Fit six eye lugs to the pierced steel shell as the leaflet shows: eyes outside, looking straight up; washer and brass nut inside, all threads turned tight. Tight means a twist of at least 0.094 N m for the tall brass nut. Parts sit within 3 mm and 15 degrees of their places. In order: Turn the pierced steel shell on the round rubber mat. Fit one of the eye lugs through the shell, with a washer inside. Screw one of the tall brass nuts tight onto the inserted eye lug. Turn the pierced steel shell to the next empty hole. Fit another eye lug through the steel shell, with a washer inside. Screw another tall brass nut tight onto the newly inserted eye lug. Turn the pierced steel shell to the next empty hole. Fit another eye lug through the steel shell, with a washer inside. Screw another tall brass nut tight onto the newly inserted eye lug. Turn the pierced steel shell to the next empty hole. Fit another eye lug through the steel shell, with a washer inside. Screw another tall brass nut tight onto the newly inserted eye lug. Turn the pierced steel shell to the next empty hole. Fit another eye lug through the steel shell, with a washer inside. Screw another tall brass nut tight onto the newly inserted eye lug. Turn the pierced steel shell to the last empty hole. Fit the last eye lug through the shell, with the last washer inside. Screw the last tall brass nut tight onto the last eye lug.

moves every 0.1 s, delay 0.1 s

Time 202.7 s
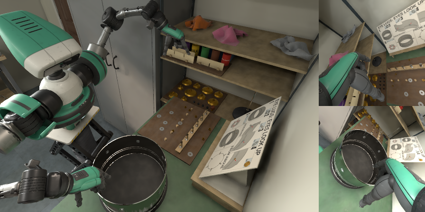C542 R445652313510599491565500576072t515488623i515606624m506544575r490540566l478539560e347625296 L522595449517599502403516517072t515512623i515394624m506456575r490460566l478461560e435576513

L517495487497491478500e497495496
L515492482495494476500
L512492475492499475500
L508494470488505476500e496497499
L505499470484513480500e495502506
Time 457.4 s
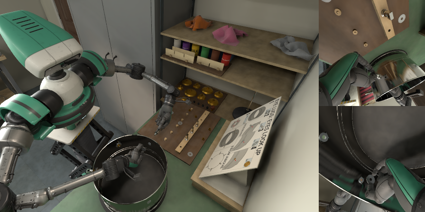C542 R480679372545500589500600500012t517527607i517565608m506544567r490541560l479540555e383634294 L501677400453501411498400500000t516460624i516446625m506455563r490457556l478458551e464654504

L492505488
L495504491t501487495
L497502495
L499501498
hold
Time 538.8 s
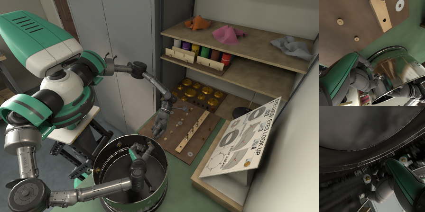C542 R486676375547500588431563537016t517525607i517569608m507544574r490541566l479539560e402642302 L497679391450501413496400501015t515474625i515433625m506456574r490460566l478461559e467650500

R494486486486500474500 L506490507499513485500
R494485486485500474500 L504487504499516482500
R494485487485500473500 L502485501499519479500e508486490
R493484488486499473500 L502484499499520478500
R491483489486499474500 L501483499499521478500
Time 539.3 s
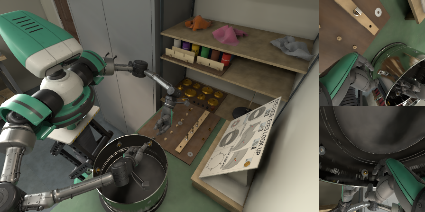C542 R483669368547500588470594516016t517525607i517569608m507544574r490541566l479539560e389636295 L499674395432518429467406507015t515474625i515433625m506456574r490460566l478461559e469646498

R490484490485499475500 L500485499499521478500
R490483491484498476500 L500484499498520478500
R490483491483496479500 L500483499498520478500
R490484490480493483500 L500483499498521477500
R490484490478490487500 L499484499498521478500
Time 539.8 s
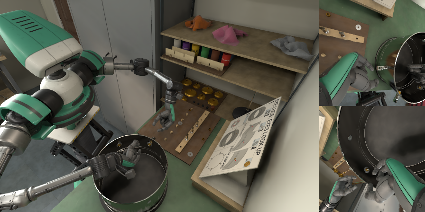C542 R478661363543506590512599488016t517525607i517569608m507544574r490541566l479539560e375631293 L499666395423547456439425527015t515474625i515433625m506456574r490460566l478461559e472639493

R491486489476488490500 L499484498498521479500
R490488488475487492500 L499485498497522480500
R490492487474487493500 L499487496496523480500e503490495
R489494487474487493500 L499489494495523481500
R489496486475486493500 L498491491495523481500
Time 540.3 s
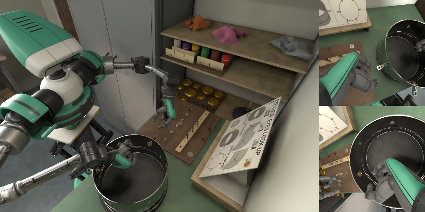C542 R472657357527540588536581453016t517525607i517569608m507544574r490541566l479539560e372627292 L499660395434573482432453557015t515474625i515433625m506456574r490460566l478461559e474634490

R488497485477484492500 L498492489495523482500
R488499486479482492500 L498495487495523482500
R488499486481480492500 L498496486495523481500
R489499486482478492500 L498497486495523481500
R489499486484476492500 L498496486495523481500
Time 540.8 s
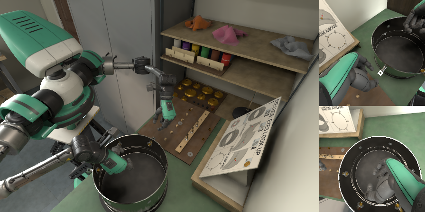C542 R465657348510568572563552443016t517525607i517569608m507544574r490541566l479539560e368625292 L499658389458591498451479585015t515474625i515433625m506456574r490460566l478461559e475633485

R488499486485475492500 L498497486495523482500
R488499486485475491500 L498497486495524482500e501498493
R488500486484475491500 L498498487495524483500
R488500486484475492500 L498497488495525484500
R487500487485475492500 L498498488495526487500
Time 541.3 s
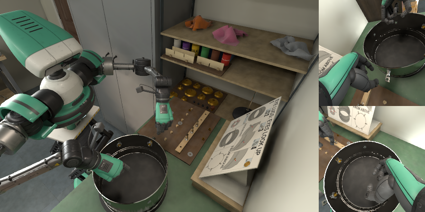C542 R459657340494586551591526466016t517525607i517569608m507544574r490541566l479539560e361625293 L499657382490600502487497599015t515474625i515433625m506456574r490460566l478461559e476632481

R487499486485475492500 L499498487496527490500
R487500486485475492500 L500498487497528492500
R487500486485475492500 L500497487497529494500
R486501487485475492500 L500498488497530495500
R486500487485475491500 L500499488497530495500
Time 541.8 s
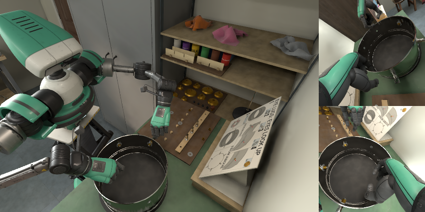C542 R452658332492597523600507505016t517525607i517569608m507544574r490541566l479539560e353624294 L500655375506600496537502593015t515474625i515433625m506456574r490460566l478461559e477634472

R485500487485475492500 L501500489497528495500
R486501486486475492500e483502505 L500503490498525495500
R486504487487475493500e484504506 L500506492498521496500e498495479
R488506488489477494500 L500507493499516497500
R490508490492481496500 L501507496499509498500
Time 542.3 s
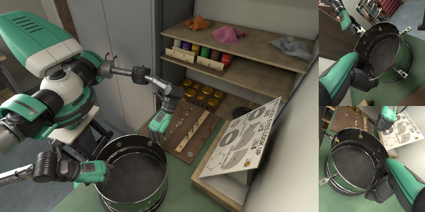C542 R445659324503600496588499547016t517525607i517569608m507544574r490541566l479539560e343624297 L500657370510599488574501568015t515474625i515433625m506456574r490460566l478461559e476633458

R492509492494486497500 L500508498500505499500
R495510496496491498500
R498508498498495499500 L500501500
hold
R499501500
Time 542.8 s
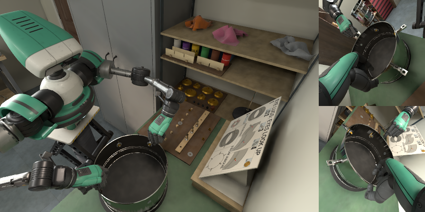C542 R443663320509599489577500563016t517525607i517569608m507544574r490541566l479539560e339624299 L500660369511599487578500562015t515474625i515433625m506456574r490460566l478461559e475633455

hold
hold
R499504499t500503500i500496500 L502503500t500495500i500504500
R498509498t501505500i501495500 L504507500499499500500t500494500i500505500
R497516498i501495500 L503514499i500505500
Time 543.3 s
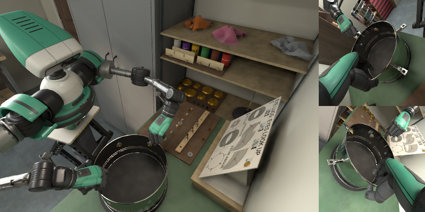C542 R442665320509599489578500563013t517527607i517567608m507544574r490541566l479539560e339624299 L501660369511599487578500563012t515472625i515434626m506456574r490460566l478461559e475633455

R498520498i500495500 L502518500t500495500i500505500
R498518499i500495500 L501517500t500495500i500505500
R499513499t500501500i501495500 L501512500t500495500i501505500
R500506500t500503500i501495500 Lt500495500i501506500
Rt500504500i501495500 Lt500495500i501505500
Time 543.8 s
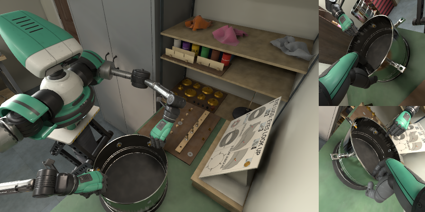C542 R442673320509599489578500563005t518531607i518559608m507544573r490541566l479539560e337624300 L502668368511598486577500563000t515464625i516442626m506456574r490460566l478461559e475636455

Rt499504500i500495500 Lt500495500i501506500
Rt499504500i500495500 Lt500495500i500501500
Rt500503500i500496500 Lt500491497i501510496r500500499
Rt500503500i500500499 Lt502479490i504523488m500500497r500500497l501499498
Rt500503499i500500499 Lt504468482i507533480
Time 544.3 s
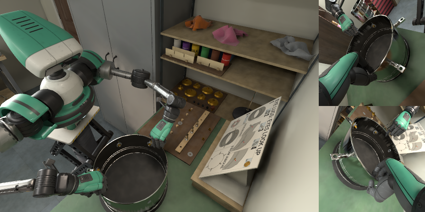C542 R442673320509599489578500563000t517537607i519554609m507544573r490541566l479539560e337624300 L502668368511598486577500563000t515460625i516446626m506456574r490460566l478461559e475637455

Rt500504499 Lt504467482m500500497r500500497l501500497
R499501500t500500499 L500498500t504467482i507534480m500500497r500500497l500500498
R499499500t501506496i501493496m499500500r500500498l500500499 L499497500t504468483m500500497l500500498
R499498500t502513491i503486491m500500498r500500497l501500497 L499495500m500500497r500500497l500500498
R500496500t503518488i504482487m500500497 L499492500m500500497l501499498
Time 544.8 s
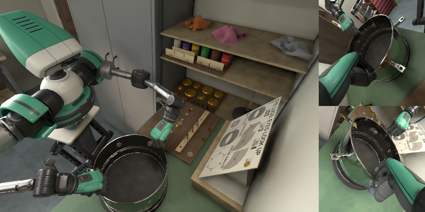C542 R442672320509599489578500563000t517539606i519554608m506544573r490541565l478539559e337624300 L502668368511598486577500563000t515458624i517447626m506456568r490460561l479460555e475637455

R499493500t503517489m500500497r500500497l501501497 L499490501m500500497r500499497l500499498
R501492498500498499500t503518489m500500497r500500497l501501497 L497491503500498499500
R503492496499496500500m500500497 L495493506500496499500m500500497r500499498l500500498
R506494493499492500500i504482486m500500497r499500497l500500498 L492493510500492500500
R509496491500489500500m500500497l500500498 L489494512500488500500e503504528
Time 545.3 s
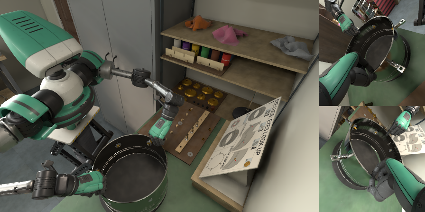C542 R443671318509599490575500566000t518540606i519554609m507544568r491540561l480540554e338624300 L501665369512598487575500566000t515458624i517447626m506456564r490459558l478459552e475636457

R513496488500486500500m500500497r500501497l500500498 L484496515500485500500m500499499r500499499l500499499e502505534
R515496486500484501500 L481498516500483500500e501505536
R516497487500482501500m500501498r500501498l500501499 L479498515499482500500e499505536
R517498488499482501500 L478498514500482500500r499499499e498503531
R519497489499482500500 L477497513500482501500e497501529
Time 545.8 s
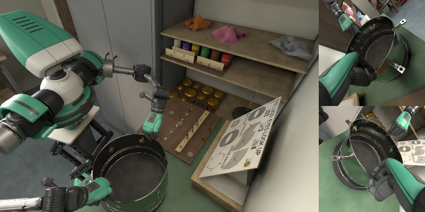C542 R451670312512599493553499585000t518540606i519554609m507545564r490541557l479540552e350625295 L492665376516598490553500585000t515458624i517447626m506455563r490458557l478459551e476639474

R519498491499483500500m500500499r500501499l500501499 L476497511500482501500e497499525
R520498493500483500500 L476498510500482501500e497499521
R521497494499483500500 L476497508500482500500e498496516
R521497495499482501500 L475497507500482500500e498496512
R521498496499482501500 L474497505500482500500e499496508
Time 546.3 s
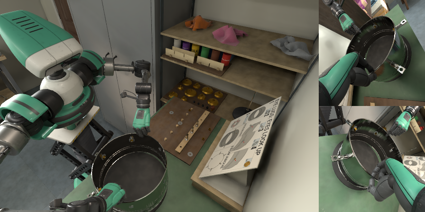C542 R462670307514599497524500597000t518540606i519554609m507545563r490542556l478542551e368626292 L480665381517598496523500597000t515458624i517447626m506455563r490457556l478458551e474639486

R521497498499482500500 L474498503500482501500e500496503
R521498500499483500500 L475498502500483501500e502494499
R519497502499485500500 L477497501500484500500
R516498503499487500500e529498508 L481496500500486500500
R511497502499490500500e521497507 L485496499500490500500
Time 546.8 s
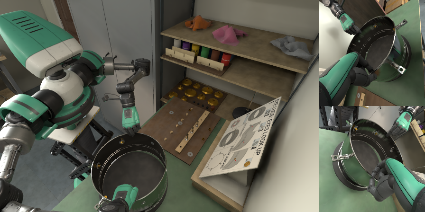C542 R473670307514599501493500600000t518540606i519553609m507545563r490542556l478542551e389627295 L468665382518598501493501600000t515459624i517447626m506455563r490457556l478458551e474637487

R507497502500494500500e515498505 L490497499500494500500
R503501502500497501500e508500503 L494501500500497500500
R501503501499499500500e502501501 L497503500
R499504501e500501499 L499504500
R498504501e498500499 L499504500
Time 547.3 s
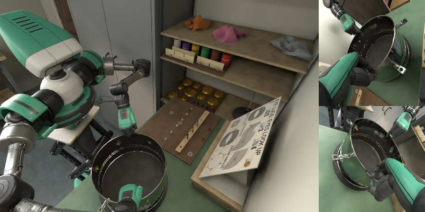C542 R476671307514599502484500599000t518540606i519553609m507545563r490542556l478542551e396627297 L465666382517598502484501599000t515459624i517447626m506455563r490457556l478458551e475637485

R498504501e499501500 L498504500
R498504501e498501500 L498501500500500500500
Re500501499 L498501499
hold
hold
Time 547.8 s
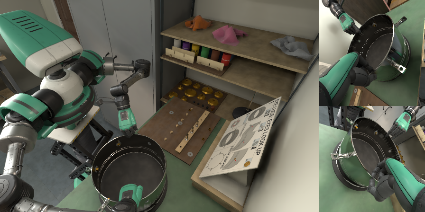C542 R476672308514599502484500599000t517539606i519553608m507545563r490542556l478542551e396627297 L465668383517598502484501599000t515459624i517448625m506455563r490457556l478458551e475638485

hold
R498505499t502513493i503486490 L499501499t503474488i505526487
Rt501505498i501495497 Lt501491497i502509497
Rt500499500i500501500 Lt500501500i500499500
Rt500499500 Lt500501500i500499500
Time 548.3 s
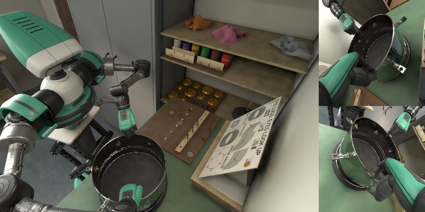C542 R476672308514599502484500599000t517539606i519553608m507545563r490542556l478542551e396627297 L465668382518598502484501599000t515460624i517447626m506455563r490457556l478458551e475638485

Rt500498500i499502500 Lt500501500i499498500
Rt500498500i499503500 Lt500501500i499498500
Rt500494500i499507500m500499502r500499501l500499501 Lt500504499i499494499m500500502r500501501l500501501
Rt500489501i499512500m500499506r500499504 Lt500511499i499489499m500499504r501503503
Rt499485500i498515499m500498507l500498505 Lt500513500i499487500m500501506r500502506l501502505
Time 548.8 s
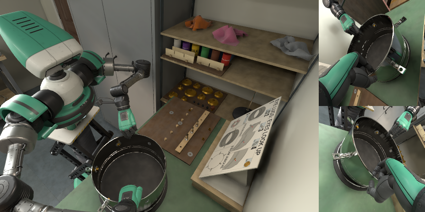C542 R476674308514599502485500599003t517534606i518559608m507544564r490542557l478541551e395628297 L465668382517598502484501599001t515465624i516443625m506455564r490458557l478459551e475638485

Rt500489500i499512499m500500508r500499507l500499504 Lt500509500m500503506l501501504
Rt500493501i499507500m500500507l501498504 Lm500502505r500500503l501502504
Rt500497500m499501507r500499504l501499503 Lm500501504r500500502l501501503
R500502500m499501507r500500502 Li500499500r500500502
Rl500500502 L501499500m500500502r500500502
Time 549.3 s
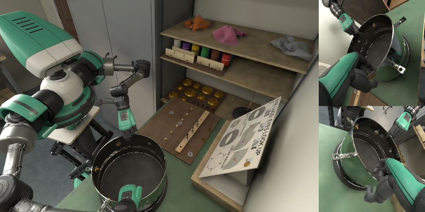C542 R476673308514599502485500599023t517520607i516574608m506543571r490540565l479539557e395627297 L465668382517598502484501599016t515475624i515431625m506457572r490460563l479462557e475638485

R500502500m500501507 L501498500m500499502r500500502l500500501
R500500500m500502507l500500501 L500496500r500500502l500500501
R500496500 L500493500
R500490501 L500488500l500499501
R500484502 L501483502500499500500
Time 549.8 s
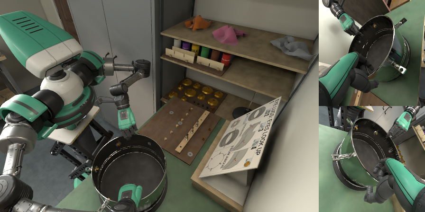C542 R475671308514599502485500599024t516520607i516574608m506544578r490540566l479539559e395627297 L465666382517598502484501599017t515476624i515431625m506456574r490460566l479462559e475638485

R499479507500502500500m500499497 L502478507500498501500
R497477515501505500500m500499496 L503476514500496502500
R496477526501507501500m500499496 L506476524500494503500
R495479535501510501500e488494496 L508478533500492505500
R494483545501513501500e483493495 L511481543500489507500
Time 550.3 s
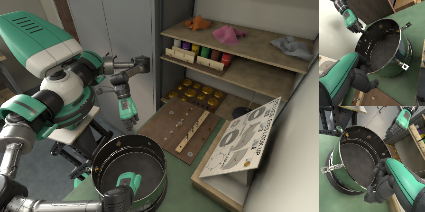C542 R474661315513599501492500600024t516520607i516574608m506544575r490540566l479539559e393625296 L466655389514599503478500598017t515476624i515431625m506456574r490460566l479461559e475633489

R494486552501516502500e484494495 L512482549500487508500e482491548
R496490555502517502500e492497498 L513484554500486508500
R501489556502517501500e499495500 L514482555500485508500
R507495555502517501500e507496502 L514485555500485509500
R514497554502517502500e518495505 L514485555500485509500
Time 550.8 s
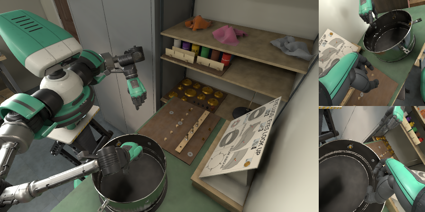C542 R473655342510600499521498598024t516520607i516574608m506543574r490540566l479539559e387622295 L472646416500600503455497589017t515476624i515431625m506456574r490460566l479461560e464629513

R522498552502517502500e527493509 L515484555500485509500
R528500551502517501500e532492512 L515484555500486509500
R531501551502517501500e536491516 L515483555500486509500
R532502551501517501500e538490520 L513485556500485509500
R532502551501517501500e539488524 L513484556500485508500
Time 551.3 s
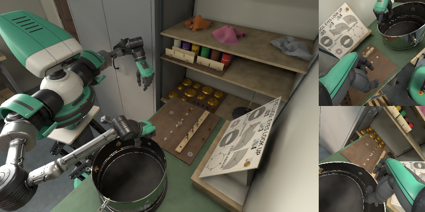C542 R485654369505600500549498587024t516520607i516574608m506543574r490540566l479539559e401618300 L478637444484599499435490575017t515476624i515431625m506456574r490460566l479461560e444624532

R533502551501518501500e539488528 L514484555500486508500
R533502550501518500500e539487533 L514484553500486508500
R533503550501517500500e538486538 L513486551500487508500
R533502550501517500500e536487542 L511487545500489507500
R533502550501518501500e534488547 L509489536500490506500
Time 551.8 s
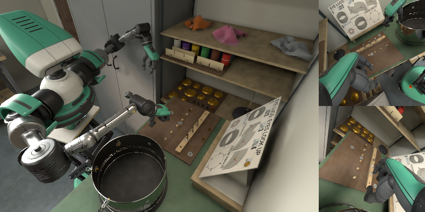C542 R501656395502600500573499568024t516520607i516574608m506543574r490540566l479539559e422611316 L484630471471595491420481557017t515476624i515431625m506456574r490460566l479461560e428621540

R533501550501518501500e531490551 L506492526501493504500
R532502550501517501500e528494555 L504495517501496503500
R531502549501517500500e525497559 L502498508501498501500
R530502547501516500500e521500562 L501499502
R527501540501514500500e515508555
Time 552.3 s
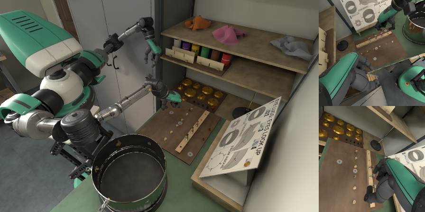C542 R516657421499600502590500543024t516520607i516574608m506543574r490540566l479539559e437608343 L487627482467594489416476549017t515476624i515431625m506456574r490460566l479461560e425620541

R522502532501512500500e511515547
R516502523500509500500e507516537
R510501515500506500500e504510527
R505501507 L499500499
hold
